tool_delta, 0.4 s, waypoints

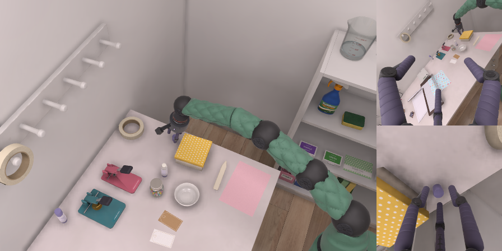R -21 1313 882, -14 99 10, -88 -17 44, 46. L 221 859 90, -54 30 79, 84 14 52, 102. Camera 1353, 2 81 58, 100 -3 0

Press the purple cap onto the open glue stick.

R500497522500500500500 L500500500500500500500
